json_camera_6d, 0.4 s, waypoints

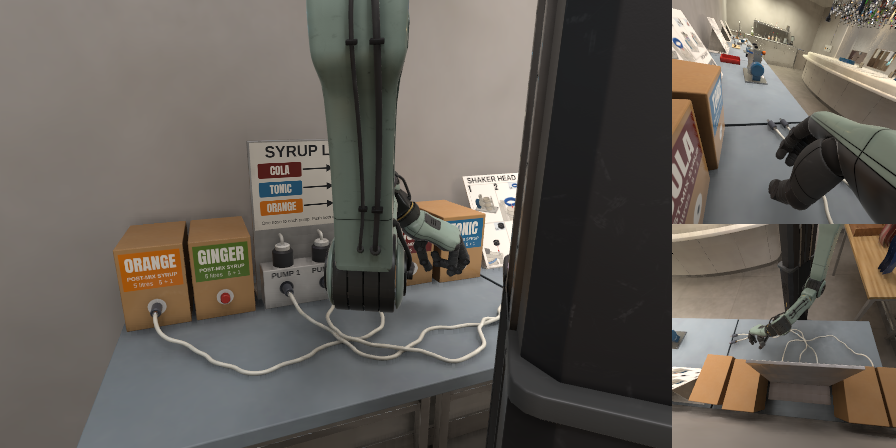R 249 101 912, 15 81 56, 95 3 -30, 33, tips 20 30 148, 30 82 150, 8 82 150, -13 48 79. Base. Camera 438, -1 -97 -26
{"arm": {"position": [0.249, 0.101, 0.912], "rotation": [0.257, -0.579, 0.773, 0.954, 0.027, -0.297], "gripper": 0.033, "thumb": [0.020, 0.030, 0.148], "index": [0.030, 0.082, 0.150], "middle": [0.008, 0.082, 0.150], "ring": [-0.013, 0.048, 0.079]}, "base": [0.000, 0.000, 0.000]}

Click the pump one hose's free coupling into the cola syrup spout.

{"arm": {"position": [0.399, 0.126, 0.920], "rotation": [0.613, -0.548, 0.570, 0.747, 0.166, -0.644], "gripper": 0.032, "thumb": [0.019, 0.030, 0.148], "index": [0.031, 0.082, 0.150], "middle": [0.008, 0.083, 0.150], "ring": [-0.013, 0.048, 0.079]}, "base": [0.000, 0.000, 0.000]}
